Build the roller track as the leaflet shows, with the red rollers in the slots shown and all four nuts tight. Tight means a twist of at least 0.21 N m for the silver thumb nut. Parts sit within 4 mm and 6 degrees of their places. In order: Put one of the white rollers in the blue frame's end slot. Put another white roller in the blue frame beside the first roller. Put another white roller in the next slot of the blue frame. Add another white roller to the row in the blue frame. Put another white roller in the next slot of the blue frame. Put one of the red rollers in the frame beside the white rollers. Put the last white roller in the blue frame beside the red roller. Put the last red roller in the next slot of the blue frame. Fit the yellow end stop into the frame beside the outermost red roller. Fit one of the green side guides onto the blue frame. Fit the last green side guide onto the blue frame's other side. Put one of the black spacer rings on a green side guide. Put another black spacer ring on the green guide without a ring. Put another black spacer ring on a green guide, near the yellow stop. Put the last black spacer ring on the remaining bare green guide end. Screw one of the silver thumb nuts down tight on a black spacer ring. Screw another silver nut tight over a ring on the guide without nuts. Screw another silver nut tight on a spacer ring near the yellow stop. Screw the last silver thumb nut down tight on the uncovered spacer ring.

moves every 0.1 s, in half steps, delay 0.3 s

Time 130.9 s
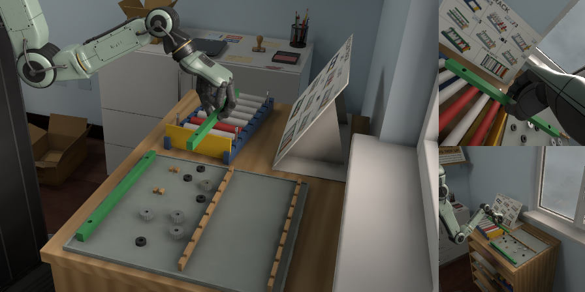C530 R505634536506600497594493466010t519541648i530570649m508571649r487551568e393611546

R568502585501502498500
R562506580500504500500
R544516556
R525524532
R509516509
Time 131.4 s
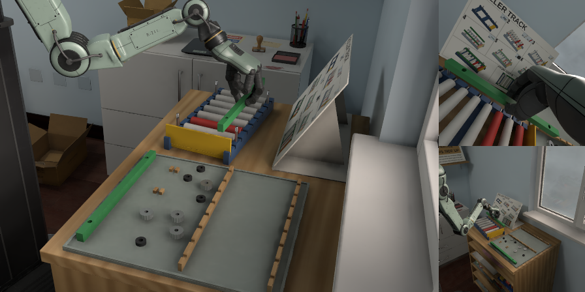C530 R525635562506600497592493462010t519541648i530570649m508571649r487551568e411604555

R501504498
R497500496501500498500
R498500499
hold
R500502500502500501500
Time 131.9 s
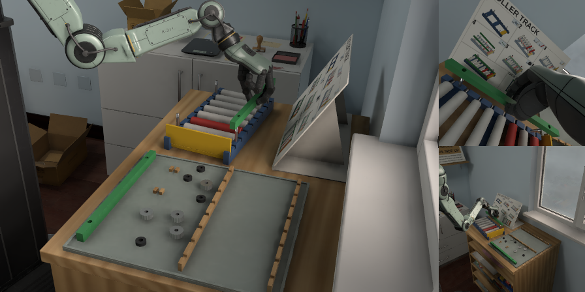C530 R529639566506600497592493462010t519541648i530570649m508571649r487551568e413602556

R499504497
R499504497502502501500
R499504497
R498504499502500501500
R498504499
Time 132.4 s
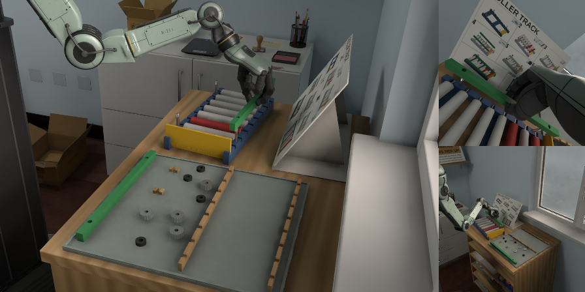C530 R529640566506600498592494461010t519541648i530570649m508571649r487551568e413602556

R500504500
R500504500
R500506500
R500510500
hold
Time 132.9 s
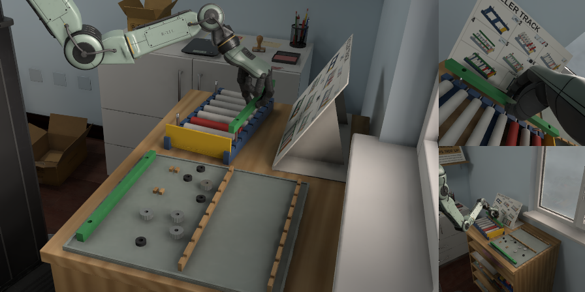C530 R528641566505600499592495461010t519541648i530570649m508571649r487551568e413603556

R499502502
hold
hold
hold
hold
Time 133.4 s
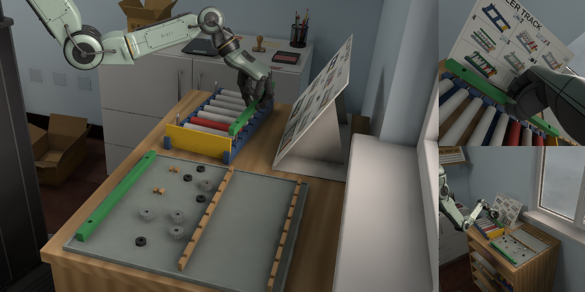C530 R528643566506600499592495461010t519541648i530570649m508571649r487551568e413603556

R498498499
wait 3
R501506498
R501514498499500502500
R500520500
R499520502
R498522499
R499520497
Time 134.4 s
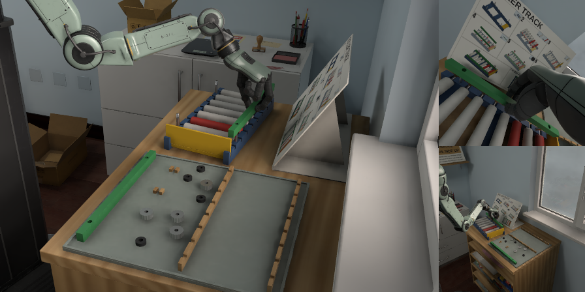C530 R528644566505600499592495461010t519541648i530570649m508570649r487551568e413603556

R500520500
R500518500
R500510500
R498510499t501517494i499491497m499492497r500501500
R499508497t500506498i500497499m500497499r500501500
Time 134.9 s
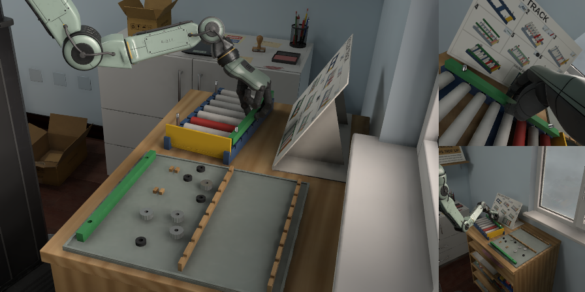C530 R528651566505600499592495461010t519541648i530570649m508570649r487551568e412603556

Rt500499500i500501500m501500500r500499500
R498506499m500501500r500499500
Rt500499500i500501500
Rm500501500
Rt500497500i500503500m500503500
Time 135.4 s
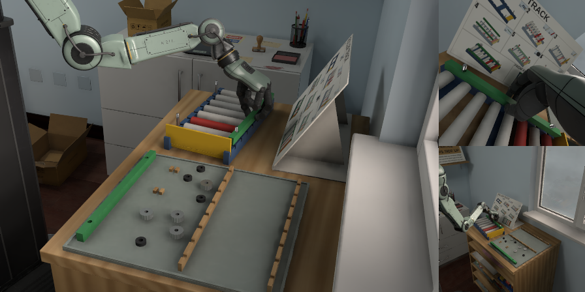C530 R528651565505600499592495461014t519539648i530572650m508572649r487551568e412603556

R499500502t500494500i500506500m500506500r500499503
Rt500495500i500506500r500499506
Ri500503500r500499508
R501500503r500499507
Rr500499505
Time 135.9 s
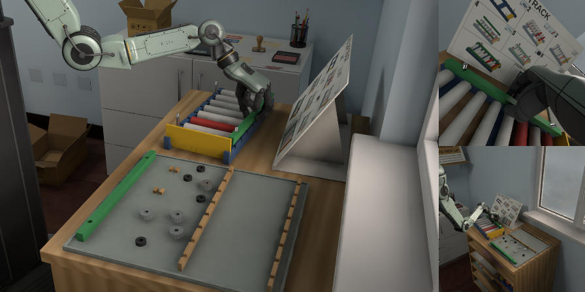C530 R528652566505600499592495461023t519535648i530577650m508577649r487550569e412603556

Rr500499503
Rr500500502
hold
R500498500
R499496497
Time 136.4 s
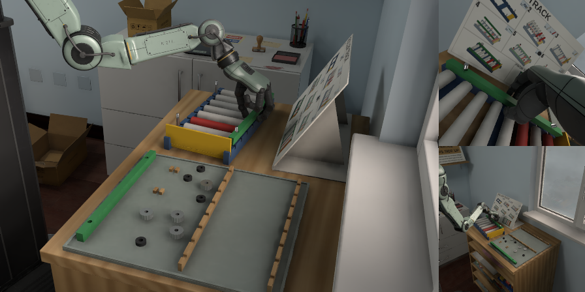C530 R528652566505600499592495461026t519533648i530578650m508579649r487548579e412603556

R499494497499500497500
R498494499497500496500
hold
R501498498
hold
Rt501502500i500497500m500498500
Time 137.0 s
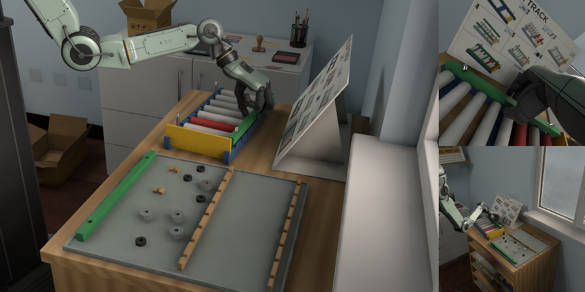C530 R528650566506600498592493461026t519533648i530578650m508579649r487549579e411603556

Rt501506500i500494500m500494500
Rt500509500i500496500m500491500
Rt500508500i500495500m500496500
Rt500502500i500495500
R499500502t500499500i500498500
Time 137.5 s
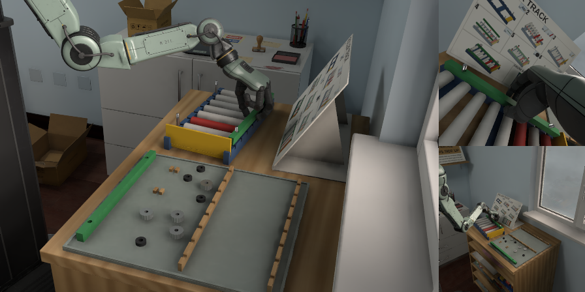C530 R528650565506600498592493461014t519540648i530574650m508572650r487549579e411603556

Rt501508497i499497498m500495498r500500499
Rt502518494i499493497m500491497r500500496
Rt503525491i498490496m499488495
Rr500500496
R500500500i498489496r500500497
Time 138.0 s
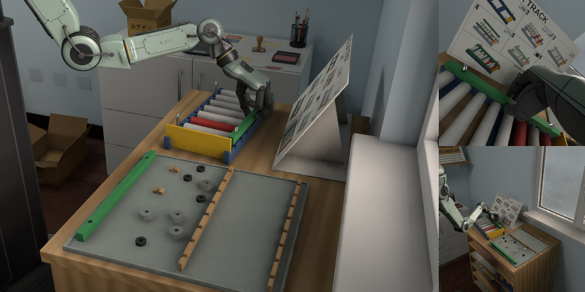C530 R528650566506600498592493461011t520541648i530572649m508572649r487549577e411603556

R500504500t503522492r500500497
R500506500r500501497
R500508500r500501497
R499510497t501511497i500495499m500494498r500500499
R498508499t501500500i500500501m500499500r500499502
